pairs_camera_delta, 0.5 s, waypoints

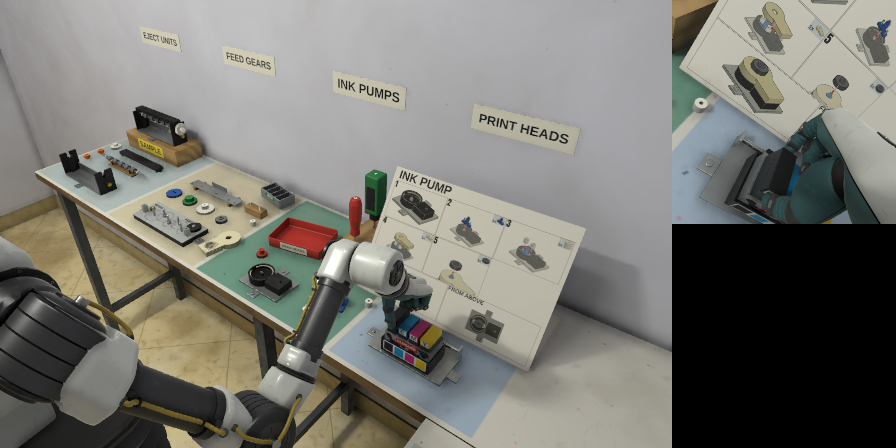R 127 183 1010, 2 83 55, 63 -44 64, 24, tips 15 21 124, 15 77 125, 6 44 68, -10 40 60, -21 40 54. Base. Camera 803, -2 -83 -55

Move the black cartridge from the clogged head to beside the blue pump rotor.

position x=-61 y=-55 z=+16 rotation rx=-0.1 ry=+0.0 rz=+0.1 grip=-15 thumb thumb_x=+4 thumb_y=+41 thumb_z=-17 index index_x=+7 index_y=-45 index_z=-18 middle middle_x=+0 middle_y=+1 middle_z=-4 ring ring_x=+0 ring_y=+1 ring_z=-4 little little_x=+0 little_y=+2 little_z=-3 | base forward=+0 left=+0 turn_left=+0.0
